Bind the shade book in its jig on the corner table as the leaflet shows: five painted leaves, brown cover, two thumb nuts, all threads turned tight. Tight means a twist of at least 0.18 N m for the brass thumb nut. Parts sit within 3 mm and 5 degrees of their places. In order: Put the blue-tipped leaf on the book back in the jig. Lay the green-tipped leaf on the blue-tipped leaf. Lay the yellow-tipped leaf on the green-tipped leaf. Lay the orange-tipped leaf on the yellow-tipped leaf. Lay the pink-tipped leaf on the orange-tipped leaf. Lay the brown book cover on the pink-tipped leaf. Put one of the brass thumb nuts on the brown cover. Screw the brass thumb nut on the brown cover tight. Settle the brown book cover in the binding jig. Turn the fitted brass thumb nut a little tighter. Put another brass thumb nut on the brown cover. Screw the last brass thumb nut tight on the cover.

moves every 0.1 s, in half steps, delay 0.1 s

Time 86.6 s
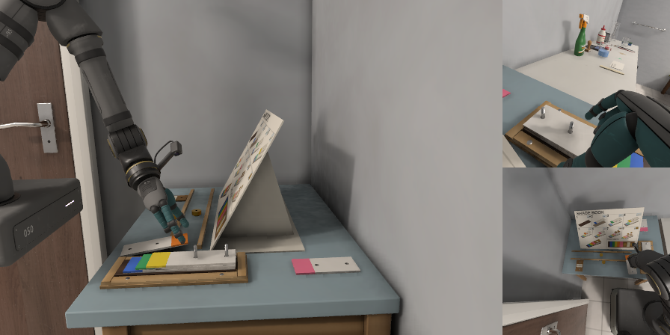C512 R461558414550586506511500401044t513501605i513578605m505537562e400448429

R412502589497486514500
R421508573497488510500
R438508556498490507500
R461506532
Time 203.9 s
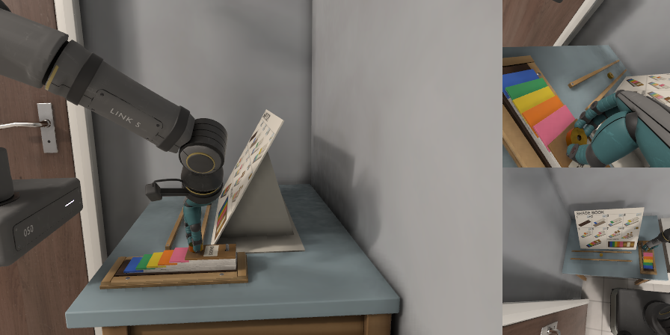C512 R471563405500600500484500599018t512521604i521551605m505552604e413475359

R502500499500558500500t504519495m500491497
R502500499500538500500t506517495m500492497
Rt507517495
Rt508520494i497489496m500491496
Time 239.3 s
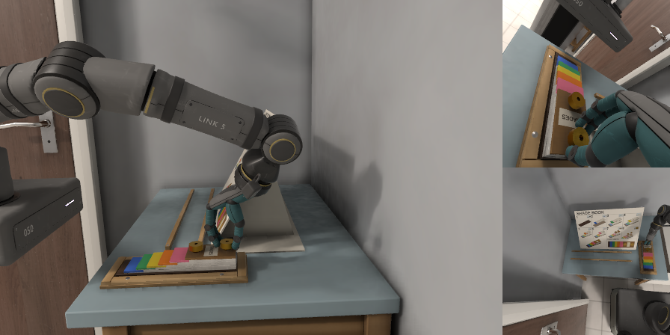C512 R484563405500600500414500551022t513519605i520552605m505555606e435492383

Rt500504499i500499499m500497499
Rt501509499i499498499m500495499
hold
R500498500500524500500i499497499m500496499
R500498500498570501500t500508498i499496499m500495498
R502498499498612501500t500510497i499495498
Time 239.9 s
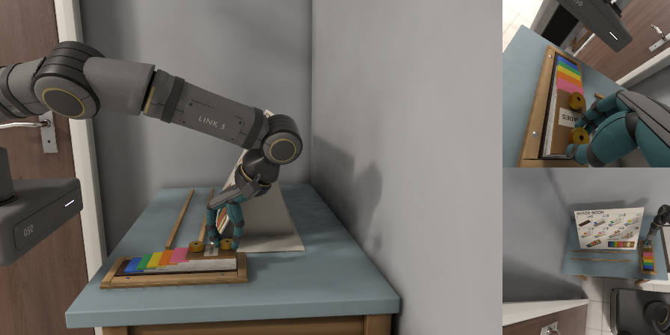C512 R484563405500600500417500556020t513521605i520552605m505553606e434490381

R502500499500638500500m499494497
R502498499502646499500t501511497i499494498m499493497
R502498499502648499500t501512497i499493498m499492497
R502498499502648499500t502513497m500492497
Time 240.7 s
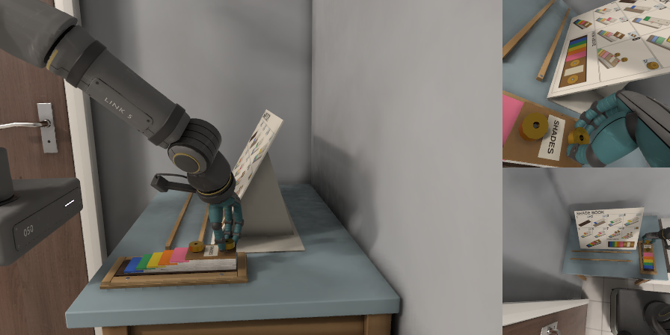C512 R485563405500600500559500580018t513521604i520551605m505553605e413464368

R499500498500646500500
R499500496500644500500e514436651
R500498496499642498500e515456659
R502496495497640499500
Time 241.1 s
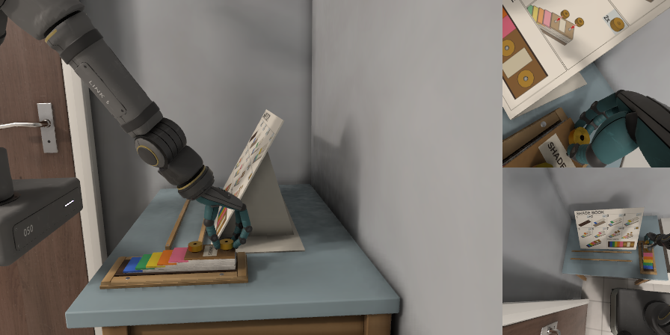C512 R485563405499600501600501510018t512521604i520551605m505553605e414453389

R502496495497640499500e523504605
R499498498498626501500
R496500500499584503500
R494500502499542503500t501515496i499495498
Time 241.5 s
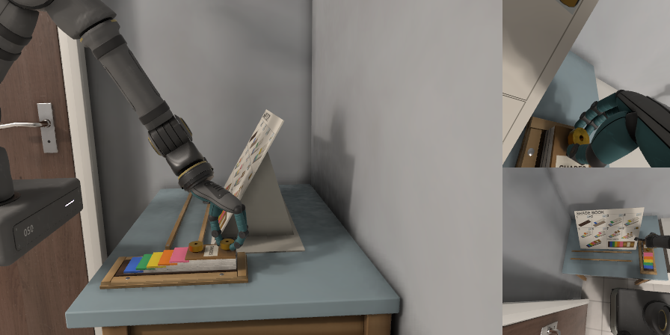C512 R485563404501600501578500438018t513521604i520551605m505552605e418454403

Rt501513497i499496499m500494498
Rt500510498i499497499m500495498
R500500500
R500500500500498500500t500505499i500498500m500496499
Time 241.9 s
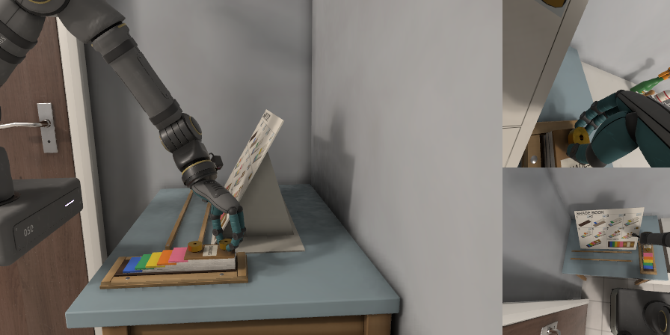C512 R485563405500600500571500430019t513521604i520552605m505553605e419455403

R499500498500492500500t500501500i500499500m500499500
R501498497500472500500t500499500i500501500m500501500
R504498499499434498500t500499500
R502500499500396500500t500498500i500502500m500502500e477482457
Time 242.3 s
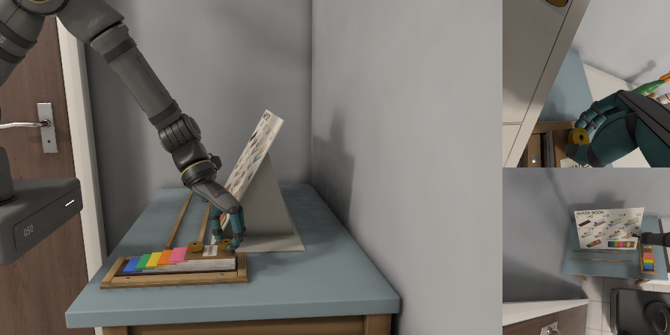C512 R485563405500600500577500436021t513520605i520553605m505554606e417454402

R498500501501370502500t500498500i500503500m500503500e477490412
R494502500501360504500t500495500i500508500m500507500
R494502500501356502500
R498498501502356499500t499498500
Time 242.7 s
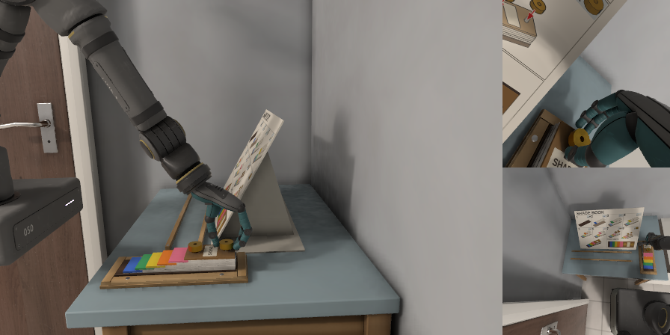C512 R485563405499600499600501503030t513516605i520558605m505559606e414454386

R501496497502356499500t500501500
R502494495504356499500t500502500i500501500e501586390
R502496493502356499500t500502500
R500498496504356499500
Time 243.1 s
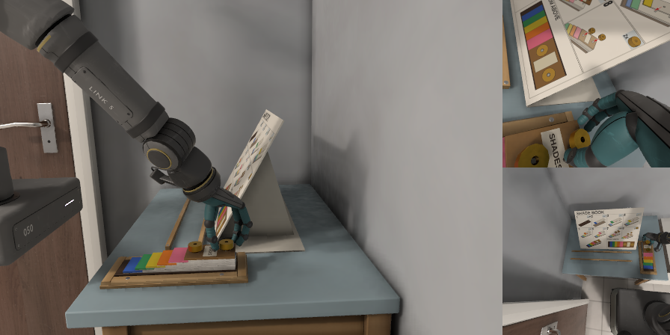C512 R485563405499600499565501576033t513516605i520561605m505561606e414466366

R499498498502356499500
R499500498503356501500
R499500498501356502500
R499500498501356502500
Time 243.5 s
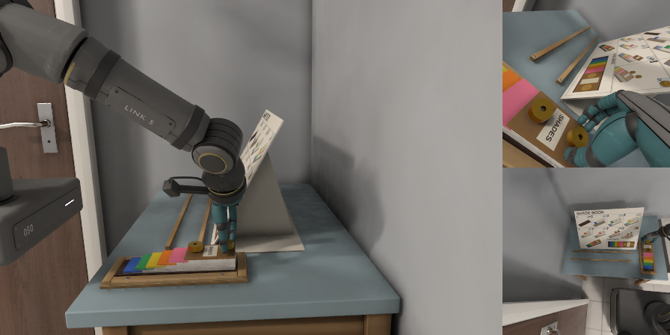C512 R485563405500600500488500599032t513517605i520561605m505561606e424481368

R499500498500356500500
R499500498500368500500
R500498500499410503500
hold
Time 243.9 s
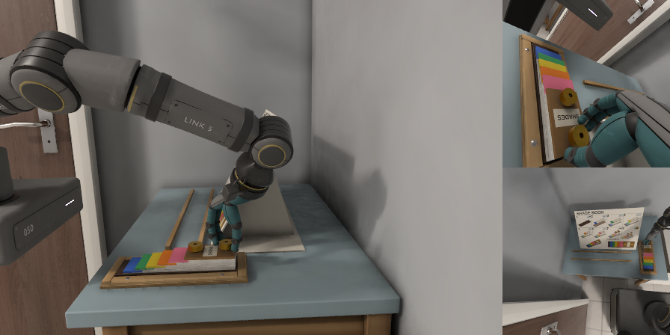C512 R484563405501600501420500560032t513517605i520561605m505561606e434492382

hold
hold
hold
Rt500505500i500496500m500495500
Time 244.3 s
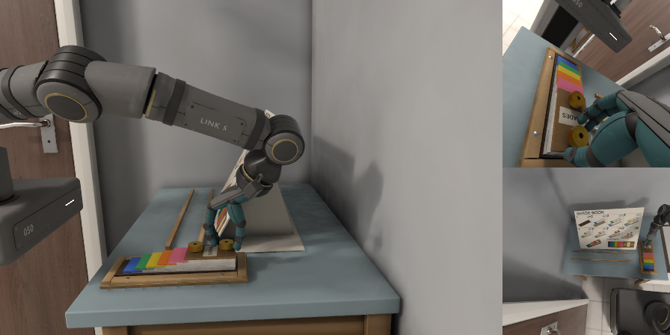C512 R484563405499600500414500551032t513517605i520561605m505561606e435493384

Rt500506500i500495500m500494500
hold
Rt500505500i500495500m500494500
Rt500500499i500495500m500494500
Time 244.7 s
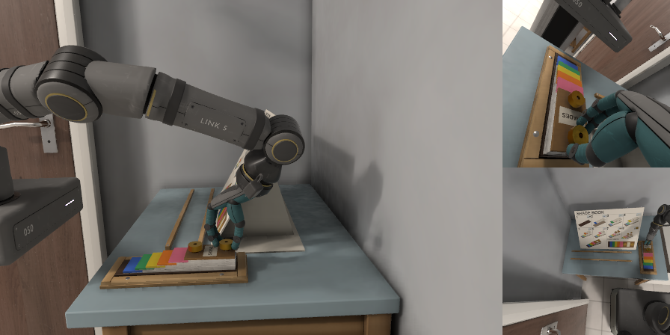C512 R484563405499600500414500551021t513522605i520556605m505555606e435493384

R498500501i500495500m500499499
Rt500504499i500499500m500498499
Rt501511498i499498499m500496498
Rt501517496i499496498m500493497
Rt501513497i499496499m500494498
R500500500502512499500
R500500500501554497500
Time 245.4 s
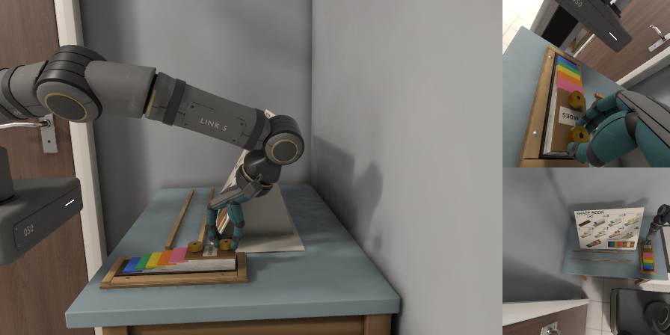C512 R484563405499600500414500551019t513523604i520554605m506554605e435493383

R500500500499598498500
R500500500499630498500i499495498
R502500499500640500500t501514496m499493497
R502500499502644499500t501515496i499494498m499492497
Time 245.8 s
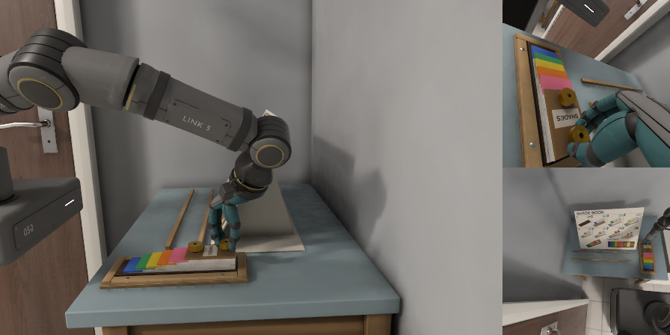C512 R484563405501600499452501588019t513523604i520554605m506554606e427484371

R502500499502644499500
R500498500502644499500
R500500500502644499500
R500500500502642499500
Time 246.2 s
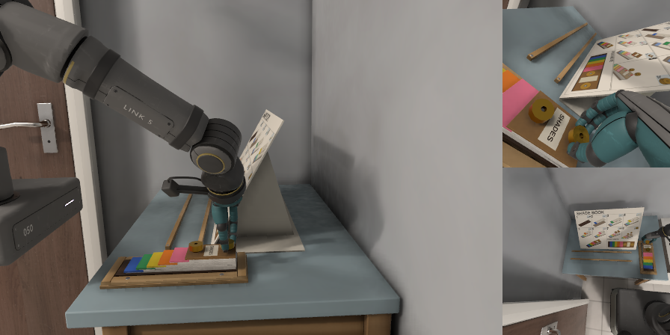C512 R485563405500600499532501595018t513523604i520553605m505554605e415470365

R500500500502642499500
R500502500500642500500
R500502500500640500500
R501500497500636500500e517444663
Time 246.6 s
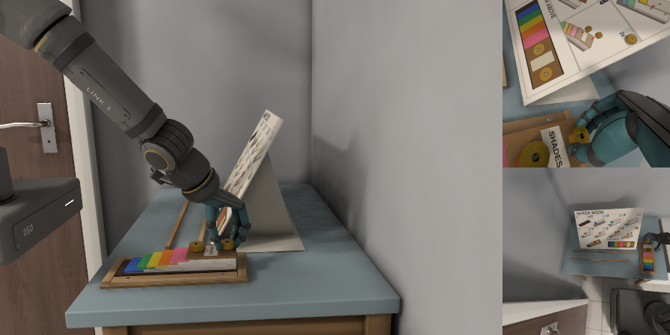C512 R485563405499600500591500540018t512523604i520553605m505554605e413456379

R501498497499630498500
R503498497497628499500e515488635
R503498497497626499500
R500500500498598501500
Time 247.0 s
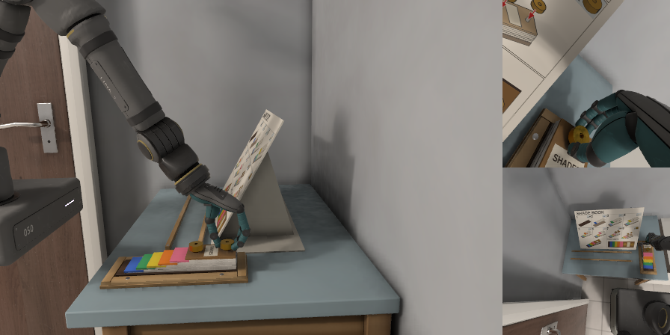C512 R485563405501600501594500466018t512523605i520553605m505554605e416452402

R498500501499558503500
R499500503t503516495
hold
hold
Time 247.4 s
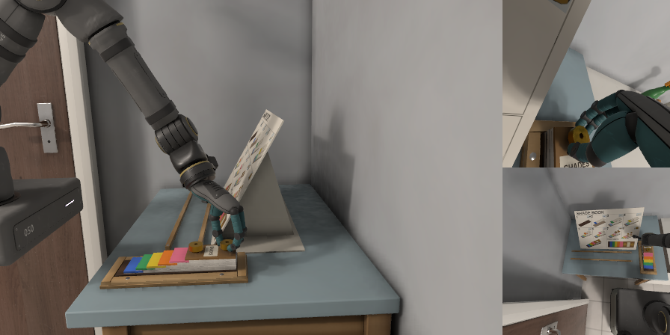C512 R485563405500600500577500436018t513523604i520554605m505554605e418454405

hold
hold
R500500500500494500500t501510498i499496499m500495498
R502500499500482500500t500502500i500499500m500499500
R504500499499448498500t500499500i500501500m500501500
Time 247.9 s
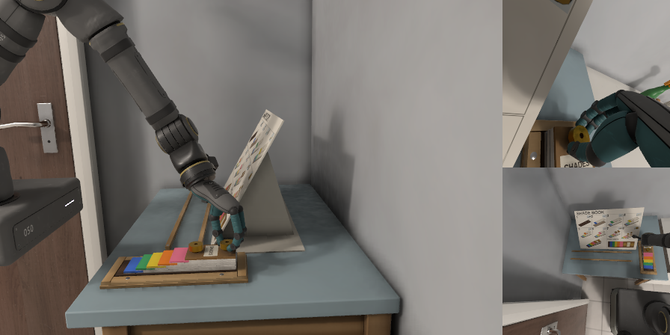C512 R485563405500600500578500437019t513523604i520554605m505554606e417453405

R502500499500412500500t500499500i500502500m500502500e483488455
R500500500500384500500t500499500i500503500m500502500
R496502500501374502500t500499500i500503500m500503500
R496502500501368502500t499496499i500505500m500506500
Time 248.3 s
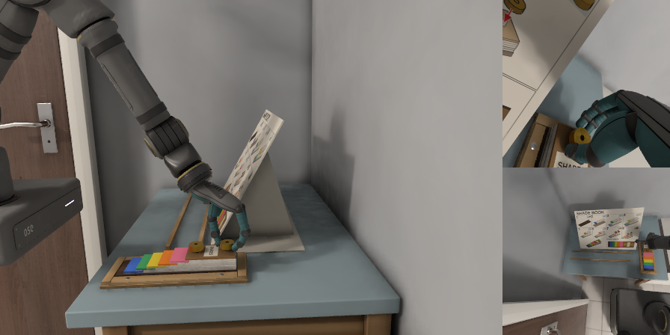C512 R485563405501600499598499481024t514520605i520556605m505556606e415452394

R498500501501360502500
R501496497502354499500t499497500i500504500e484580335
R502494495504352499500t499499500
R502494495504350499500
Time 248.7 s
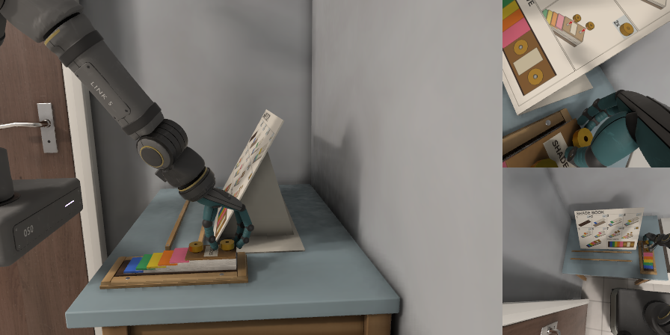C512 R484564406499600499582502558032t513516604i520561605m505562606e413463369

R501496497504350499500
R500498496502350499500
R499500496502350499500
R499500496500350500500
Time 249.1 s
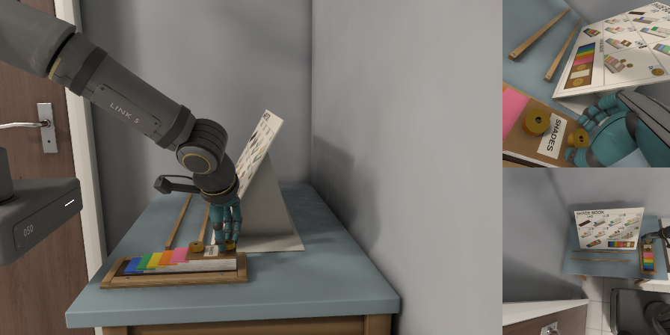C512 R485563405501600500509500600033t513517604i520562605m505562606e421479364

R499500498500350500500
R500500500499372503500
R500500500499418503500
R500500500499462503500
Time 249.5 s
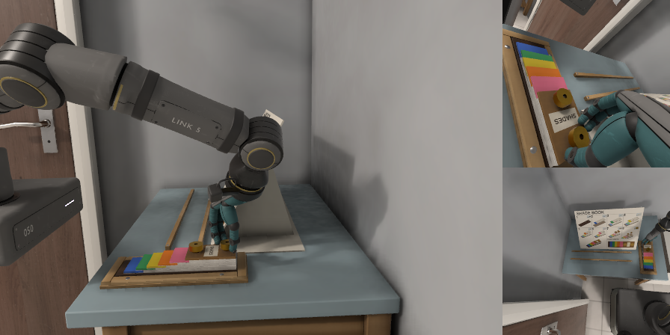C512 R485563405501600500434500575033t513517604i520562605m505562606e432491377

hold
hold
hold
Rt500505500i500496500m500494499
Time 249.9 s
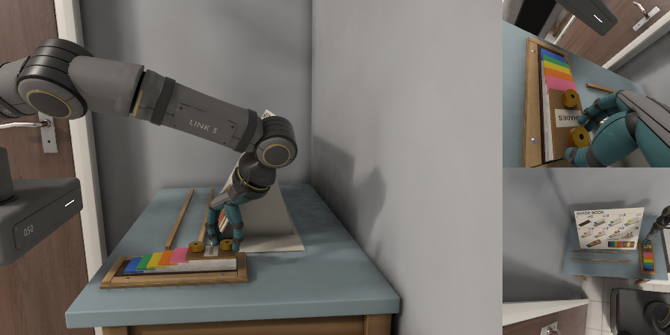C512 R484563405500600500427500568033t513517604i520562605m505562606e433492378

hold
Rt500505500i500496500
Rt500504500i500496500m500495500
Rt500499500i500496500m500496500
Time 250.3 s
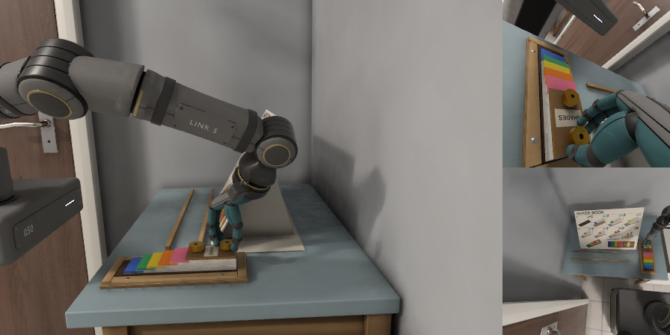C512 R485563405500600500427500569022t513521605i520556605m505555605e433492378

Ri500496500m500496500
Ri500495500m500501500
Ri500495500m500501500
Rt500501500i500499500m500499500
Rt500506499i500499499m500497499
Rt501508499i499498499m500496499
Ri499497499m500496499
R500498500500520500500t501508498i499496499m500495498
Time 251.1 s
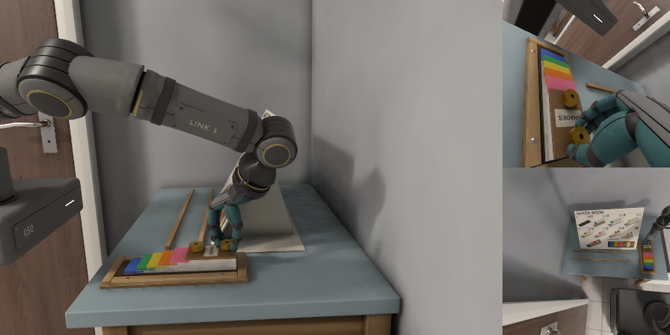C512 R485563405500600500427500569020t513521604i520553605m505554605e433492378

R500498500500562500500t501509498i499495499m500494498
R500498500500604500500
R500498500502630499500t500511497i499493498m500493498
R500498500502638499500t500513497
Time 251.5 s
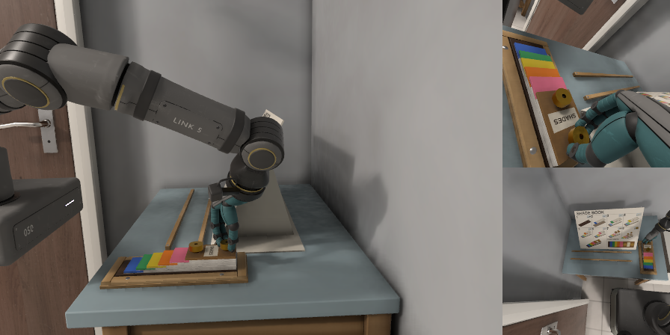C512 R485563405500600499466501594019t513522604i520553605m506553605e426485369

R500498500502638499500t501515496i499492498m499492497
R500498500500638500500i499493498
R500498500500640500500
R500498500500640500500
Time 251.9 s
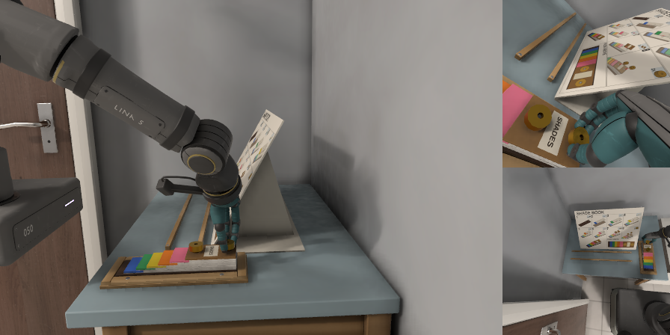C512 R485563405500600499543501590018t512522604i520552605m505553605e415471364

R500500500502640499500
R500500500500638500500
R499502498500636500500
R501500497497632499500e516440672
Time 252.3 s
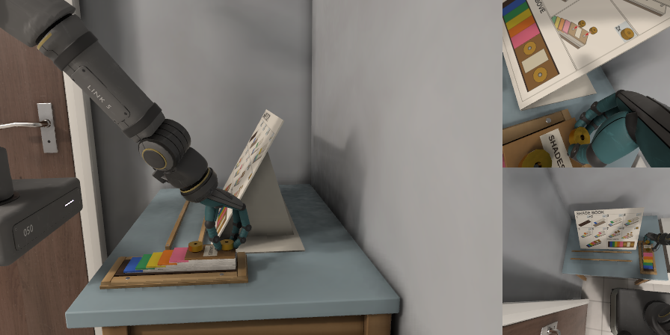C512 R485563405499600500595501532018t511522604i520551605m505553605e414456379

R500498496499624498500
R501496497497618497500
R503496497497620499500e513502608
R502496499497624499500
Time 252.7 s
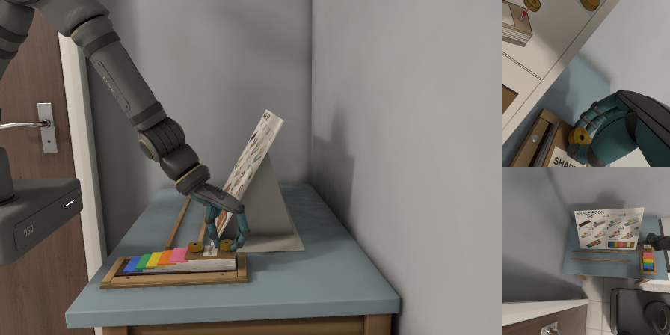C512 R485563405501600501593499463018t512522604i520551605m505553605e416452404

R496500500499598503500
R494500502499558503500
hold
hold
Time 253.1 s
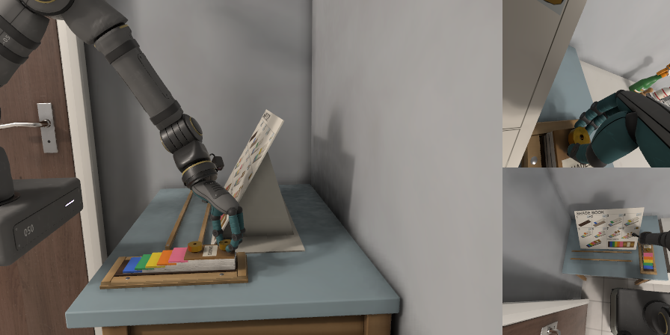C512 R485563405500600500568500427018t512522604i520551605m505553605e418454408

hold
R500500500500494500500t502513497i499495498m500493497
R500500500500484500500t501505499i500498499m500497499
R502498499500452500500t500499500i500501500m500501500
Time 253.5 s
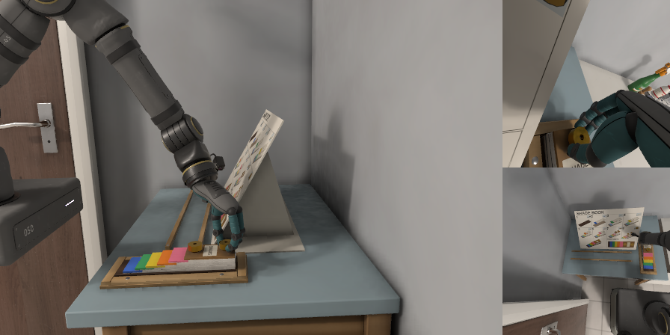C512 R485563405500600500570500429018t513522604i520552605m505553605e418454408

R504498499500420500500i500501500
R500498500500396500500t499498500i500502500m500502500e480482448
R496502500501386502500t499498500i500503500m500502500
R494502500501382502500t499496500i500505500m500505500
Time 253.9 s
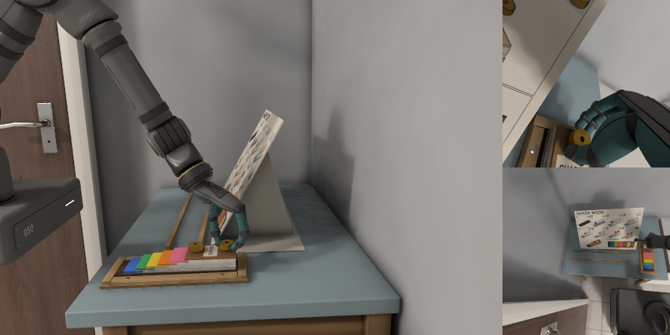C512 R485563405500600499596499472023t513519605i520554605m505555606e415452401

R496502501503372503500t500496499i500508500m500508499
R499500503503364501500t500498500m500506500
R501494497502358499500e479582320
R502492495503356497500t500501500e489598352
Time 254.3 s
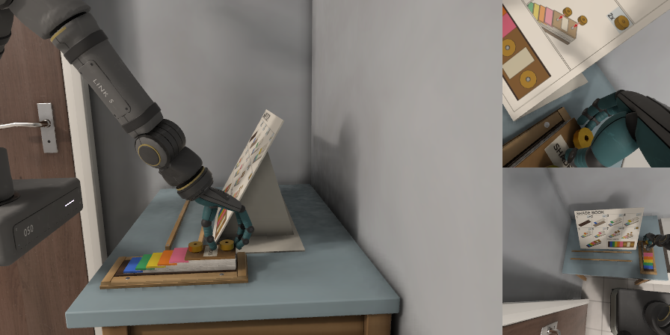C512 R484564406498600499589502546034t512516604i520562605m505562605e413459375

R502492493503354497500e508606397
R502496495504354499500m500499500e531606441
R502498495502354499500
R501500497503354501500
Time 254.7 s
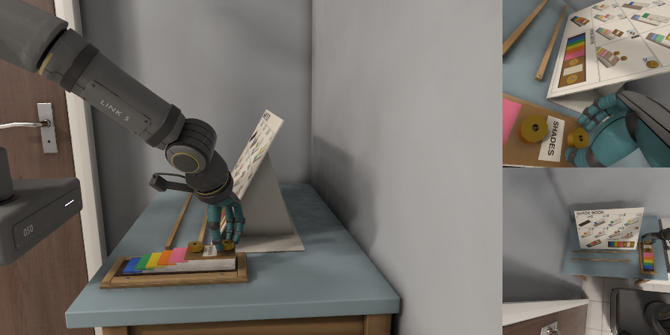C512 R484563405500600499525501597033t512517604i520562605m505562605e416475362

R499500498503354501500
R499500498501354502500
R499500498500354500500
R498500501500360500500
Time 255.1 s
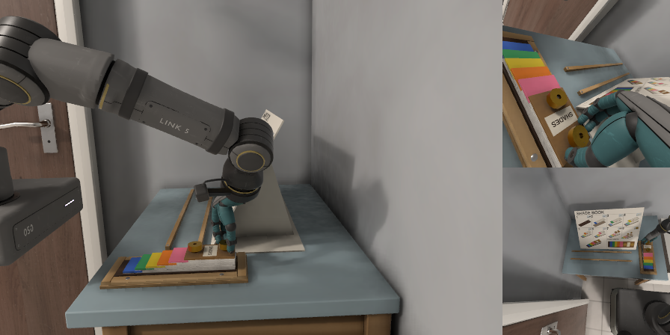C512 R484563405501600500444500583032t512517604i520562605m505561605e429489372

R498500501501400502500
R499498503499446503500
R500498500
hold
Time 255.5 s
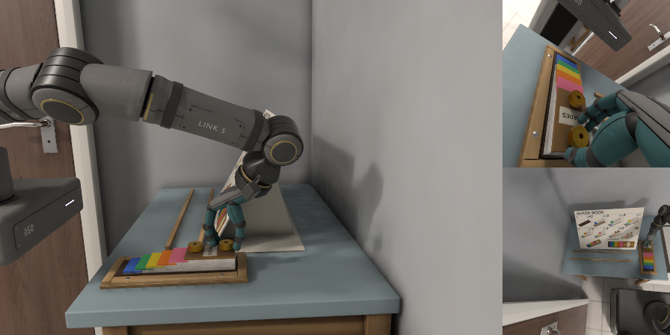C512 R484563405500600500414500551032t512517604i520562605m505561605e435494382

hold
Rt500502500i500498500m500497500
Rt500504500i500495500m500495500
Rt500504500m500495500
Rt500504500i500495500m500495500
